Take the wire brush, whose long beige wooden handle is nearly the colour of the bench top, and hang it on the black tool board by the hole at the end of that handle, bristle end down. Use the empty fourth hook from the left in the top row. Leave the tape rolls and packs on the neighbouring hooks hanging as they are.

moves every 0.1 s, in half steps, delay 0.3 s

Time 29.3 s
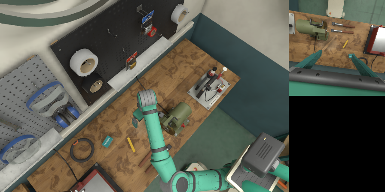C566 R511757331500600500431500428128e542723247

hold
R498500501
R495498503499502503500
R487496505499504507500
R479492506501508511500e498502505
R469488509501510515500e497506508
R461484511499514521500e497504513
R453478513497516526500e497502517
R445472515497518529500e498504519
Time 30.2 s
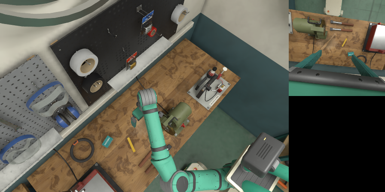C566 R507756332494600500428496431128e542724248

R439466517496518531500e497504521
R434456515495520534500e497504521
R431446515492520538500e498504523
R431440515489520539500e497504526
R432432512487520540500e498504528
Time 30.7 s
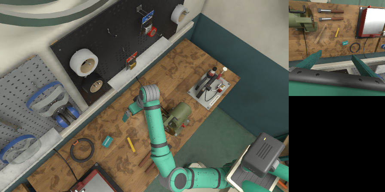C566 R493749335470595500421475444128e541725254

R433424509483518542500e498506528
R436416506481516543500e498506528
R443410502479514542500e499506530
R448406495478510540500e499506530
R456404493475508539500e499506530
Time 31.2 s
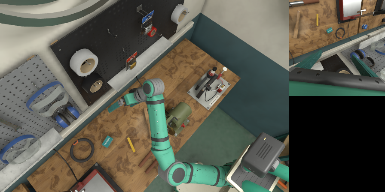C566 R475731338438579497427442463128e541726262

R463404485474504538500e501506529
R471404483473500536500e501506529
R478408480474498533500e501508529
R487414478474496529500e500508527
R492422475475494526500e501506524
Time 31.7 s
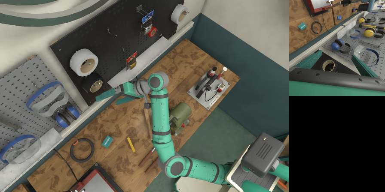C566 R463706336415552489450415484128e541727270

R496428475476492523500e502506521
R501434475479490520500e502506521
R506442477481490516500e501504520
R507452479482490513500e501504515
R506462481486490512500e502504513
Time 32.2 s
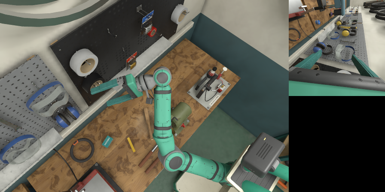C566 R460684329407528476471404504128e541729276

R505470484489492510500e501504511
R505478488492494506500e500504509
R504486494e501502506
R501494497498498501500
hold
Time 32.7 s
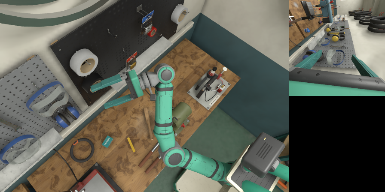C566 R462674324407514465480403514128e542729280

R500500500498500501500
R500500500
hold
R501498502
R503496501503500501500
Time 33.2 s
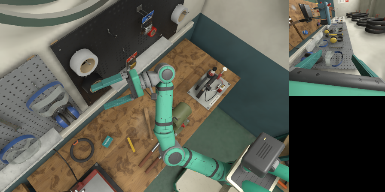C566 R462672323408513464480403516128e542729280

R506490504504502503500
R509484504504502503500e502500508
R512478505506504504500e502502513
R514474506509504504500e503502514
R518468504510504506500e505500515
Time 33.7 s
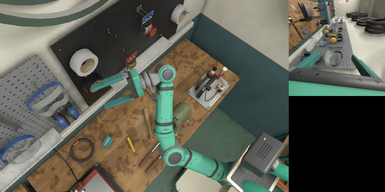C566 R463671324407512465482403515128e542729281

R521464507513506507500e507498519
R521458503515506508500e506500521
R524456499517506507500e507500523
R525454496517506507500e508500525
R524452490520506508500e509500527
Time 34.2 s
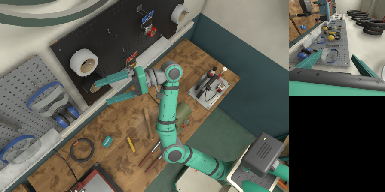C566 R468663325405511471487401506128e543729285

R525454487522506509500e510500529
R523458479524504508500e511500530
R519462475525504505500e514500533
R513468469527504504500e515500535
R508474462528502502500e515502535
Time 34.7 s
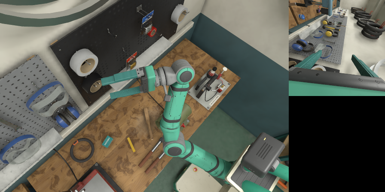C566 R474651323403509479493401488128e546729293

R502484459527500500500e516502537
R496496457528500497500e517504538
R488510454529500495500e518506540
R478524453529498492500e521508541
R471538456528498488500e521508541
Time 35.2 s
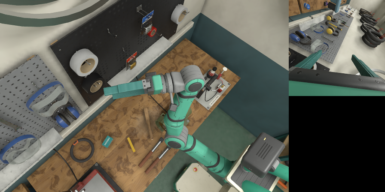C566 R477644314402512485494407463128e551729302

R466556459527498486500e523508542
R462572465525496483500e523510542
R456590475522496478500e526510543
R456606484520496474500e528508542
R457620495520498472500e529512544
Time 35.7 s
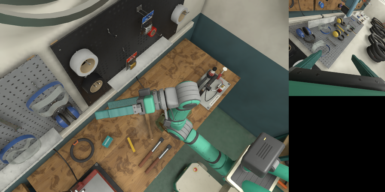C566 R470654302404526490485421440128e556731313

R459634507516498470500e531512543
R462648519512498467500e531514543
R471660531507500465500e533514544
R480668541503502462500e535514543
R490672552501502462500e536514540
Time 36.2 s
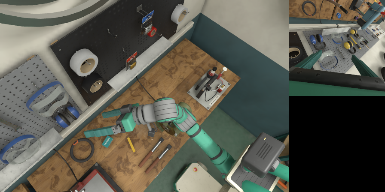C566 R458685300413550496468439427128e564734325

R503674559499504462500e536514540
R515674566496506462500e538516539
R526674570494508461500e539516537
R538672575490512462500e540516536
R551666575488514463500e542516535
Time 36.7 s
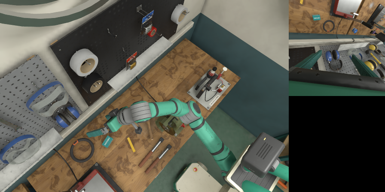C566 R455731313435576500448455427128e574739336

R560660575486514464500e541516533
R567652571486514467500e540516531
R575644570486516467500e541516528
R583634566485518470500e540516527
R584622561484518472500e539516525
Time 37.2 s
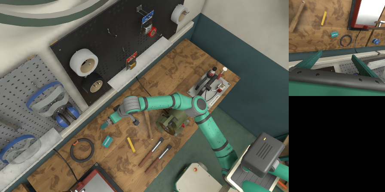C566 R467776332463593498428469438128e585744346

R586612555485518474500e539514523
R585604549486518476500e537512520
R583594545487518478500e536512518
R580584538486518480500e532512515
R575574534487516482500e530510514
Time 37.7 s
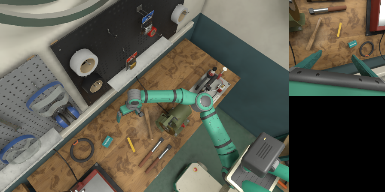C566 R489810349487598488412483455128e596748353

R571564529489516483500e529508512
R564556524491514487500e526508512
R557548520492514488500e523508511
R548540516493512490500e519506506
R539530511494510492500e514504506
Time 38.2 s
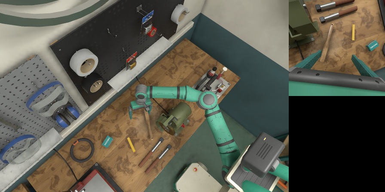C566 R509831359500597478404494471128e604751357

R530522510495506494500e511504504
R521516505496504496500e506504504
R513510504
hold
hold
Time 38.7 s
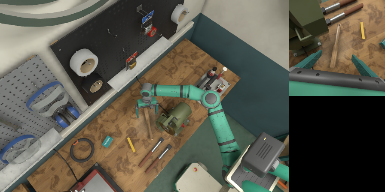C566 R520840362505596471402499480128e608752358

hold
R499508498500500500460
R502520495500500500460
R504538491500500500460
R505550488500500500472e502520504
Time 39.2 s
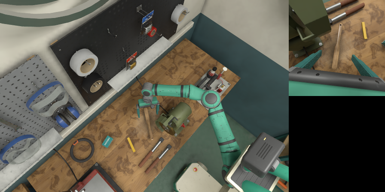C566 R521841363506596471402500480111e609753358

R504560485e500524504
R503562483e500526504
R504556485
R502546486
R504534489
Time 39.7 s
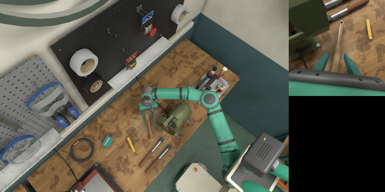C566 R522855359506595471402500480060e609759360

R501524493
R501516497
R501508497
hold
R500500500
